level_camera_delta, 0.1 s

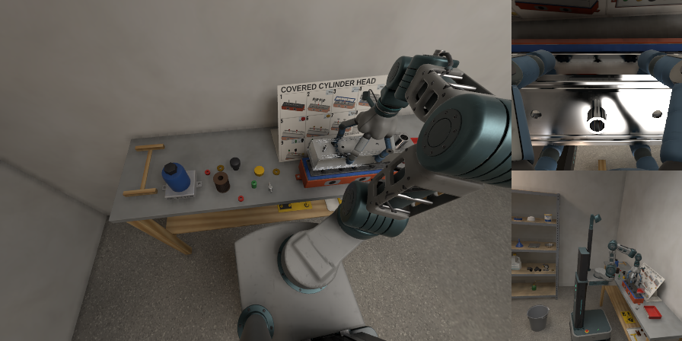R 350 526 420, 0 100 0, 78 0 -62, 119, tips 0 -69 157, 69 0 158, 0 69 158, -68 0 158. Base. Head -10 58. Camera 696, 0 85 53, 100 0 0

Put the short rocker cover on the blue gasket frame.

R500516500500499500485t500528497i459500494m498457494r543500493 B500500500
